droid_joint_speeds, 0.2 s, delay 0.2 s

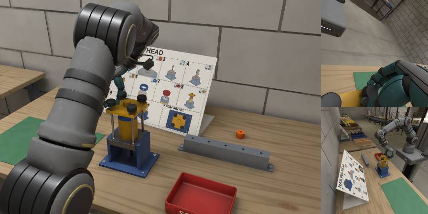R joints 4 36 18 74 22 89 -121, 462 143 224, 1 0 -100, -63 77 -1, 20, tips 14 23 104, 20 55 105, 5 56 105. Torso joints 567. Base. Camera -174 -268 605, 82 33 -47, 38 -92 0

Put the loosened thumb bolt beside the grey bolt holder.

[-0.05, 0.08, 0.01, -0.13, -0.12, 0.13, -0.11, 0.93, 0.000, 0.000, 0.000, 0.000, 0.000, 0.000, 0.000, 0.000, 0.000, 0.000, 0.000, 0.000, 0.00]
